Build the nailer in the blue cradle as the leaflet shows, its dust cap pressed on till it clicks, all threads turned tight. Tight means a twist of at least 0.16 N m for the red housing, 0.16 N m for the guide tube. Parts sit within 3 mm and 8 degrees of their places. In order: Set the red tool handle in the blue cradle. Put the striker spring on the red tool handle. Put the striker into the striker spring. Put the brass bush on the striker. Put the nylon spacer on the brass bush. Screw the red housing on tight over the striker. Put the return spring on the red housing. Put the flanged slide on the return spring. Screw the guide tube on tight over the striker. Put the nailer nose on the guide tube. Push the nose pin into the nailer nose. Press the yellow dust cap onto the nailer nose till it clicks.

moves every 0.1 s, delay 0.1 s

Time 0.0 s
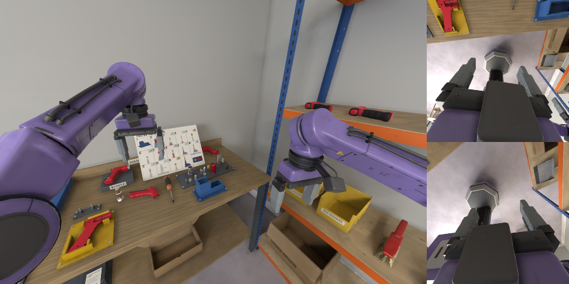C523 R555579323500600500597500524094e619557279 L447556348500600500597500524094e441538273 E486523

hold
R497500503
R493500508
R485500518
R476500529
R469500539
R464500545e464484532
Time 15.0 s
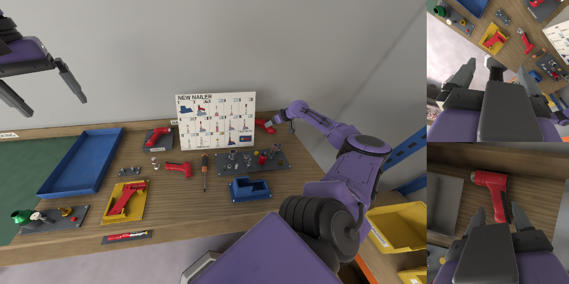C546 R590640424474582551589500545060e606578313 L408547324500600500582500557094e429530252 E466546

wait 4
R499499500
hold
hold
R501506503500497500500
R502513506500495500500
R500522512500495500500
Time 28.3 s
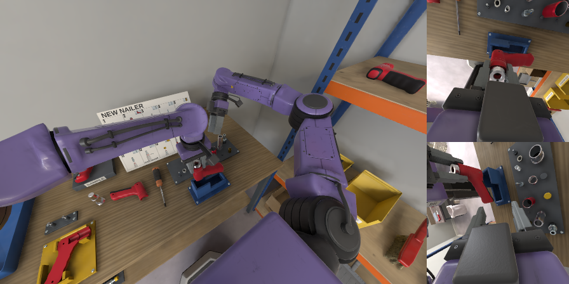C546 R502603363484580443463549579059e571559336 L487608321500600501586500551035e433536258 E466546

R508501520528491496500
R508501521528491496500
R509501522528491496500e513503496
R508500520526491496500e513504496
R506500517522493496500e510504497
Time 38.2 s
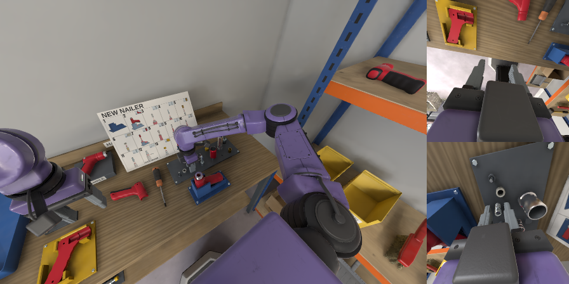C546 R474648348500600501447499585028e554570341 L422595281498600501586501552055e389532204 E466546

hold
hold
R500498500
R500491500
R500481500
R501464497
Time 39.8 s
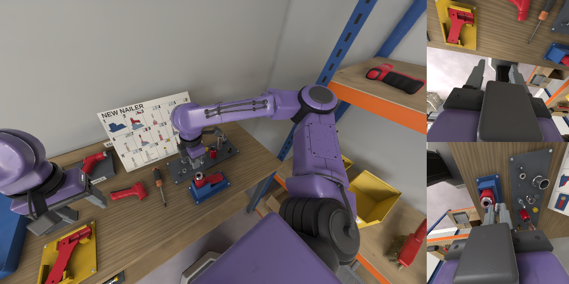C546 R485612326499600501447498585013e569553335 L422595281498600501586501552055e389532205 E466546

R504503491
hold
hold
hold
hold
R500502500
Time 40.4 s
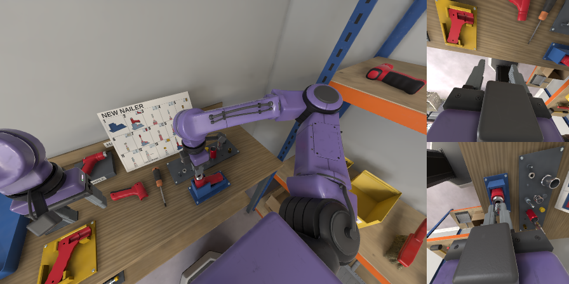C546 R487612321500600501447499585013e570552334 L422595281498600501585501552055e389532205 E466546

R501505501
R501507501
R501507501
R500507500
R500507499
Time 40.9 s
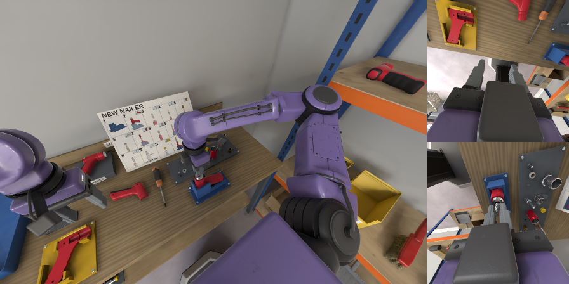C546 R487614321500600501447499585013e570553334 L422595281498600501586501552055e389532205 E466546

R500507499
R500507500e499507502
R500507500
hold
hold
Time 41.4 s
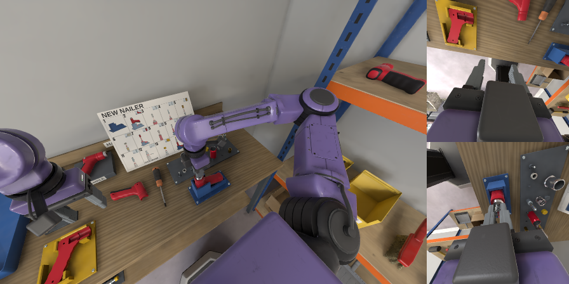C546 R487617321500600500447500585013e570555335 L422595281498600501585501552055e389532204 E466546

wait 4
R500501501
hold
hold
hold
R500500501500500500514
hold
hold
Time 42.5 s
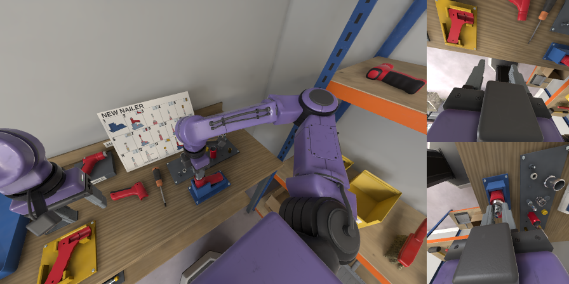C546 R487618321500600500447499585027e570555335 L422595281498600501586501552055e389532205 E466546

hold
R500495499
R500487499
R500477505
R500467516
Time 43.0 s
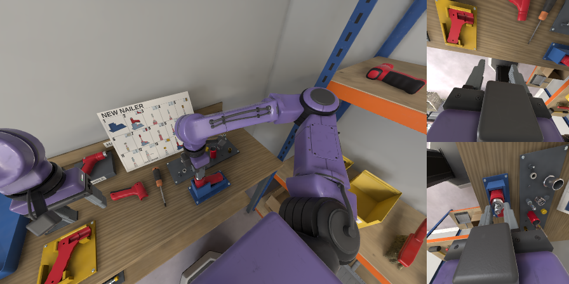C546 R487616321500600500447500585027e570554335 L422595281498600501585501552055e389532204 E466546

R500473531
R500491547
R501515556e500517505
R501533559
R501543555
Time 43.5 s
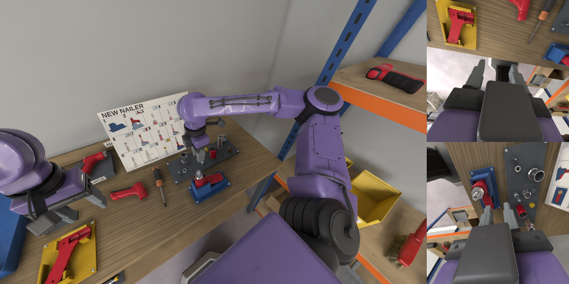C546 R487611338500600500447500585027e571553334 L422595281498600501586501552055e389532205 E466546

R500549549
R500546539
R500538528
R500525517
hold
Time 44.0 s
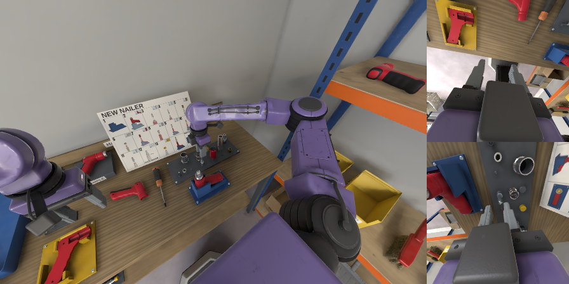C546 R488629355500600500447500585027e569562337 L422595281498600501585501552055e389532204 E466546

R500504502500500500500
hold
hold
hold
R499505500e500505501
R499511499e498508502
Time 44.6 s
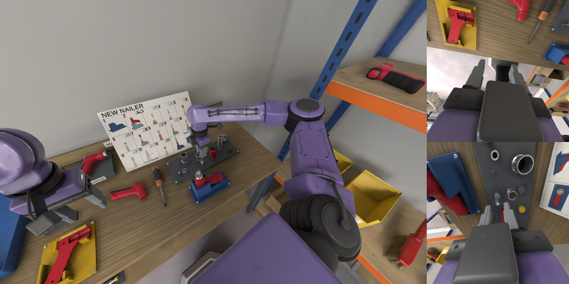C546 R488631357500600500447500585027e568563337 L422595281498600501586501552055e389532204 E466546

R500520499
R500526500
R500525500
R500519500
R500511500
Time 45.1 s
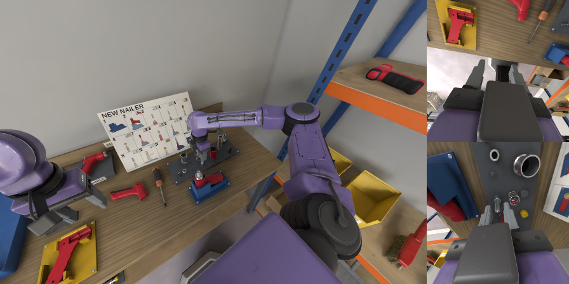C546 R487639356500600500447500585027e567567338 L422595281498600501585501552055e389532205 E466546

R500506500
hold
hold
hold
R500499499500500500473
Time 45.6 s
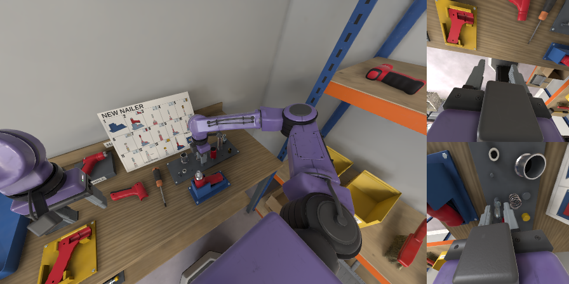C546 R487642357500600500447500585027e567568338 L422595281498600501585501552055e389532205 E466546

hold
hold
R500500500
R500499500
R500493500
R500483500
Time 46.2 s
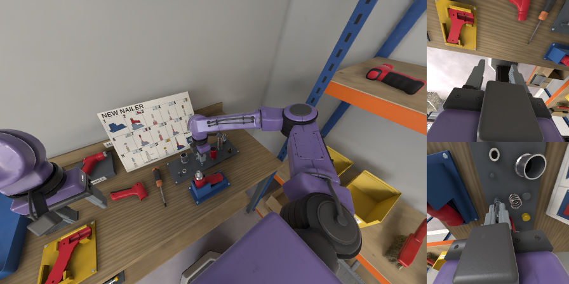C546 R487642356500600500447500585009e567568338 L422595281498600501585501552055e389532205 E466546

R500470498
R500458495e504487497
R500449487
R500444479
R500443470
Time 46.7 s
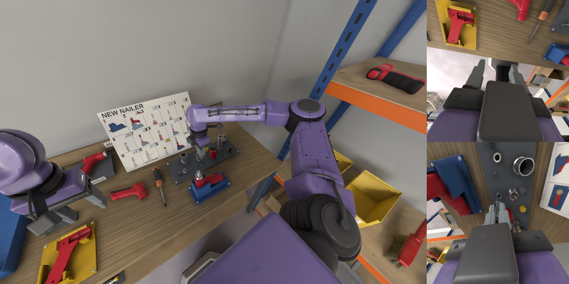C546 R487627354500600500447500585009e569564337 L422595281498600501585501552055e389532204 E466546

R500445462
R500449456e504476492
R500454451e503478492
R501462448
R501471446
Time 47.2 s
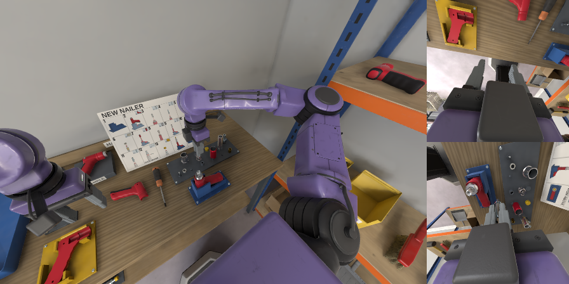C546 R487604337500600500447499585009e571553334 L422595281498600501586501552055e389532205 E466546

R500483454
R500493466
R500500481
hold
hold
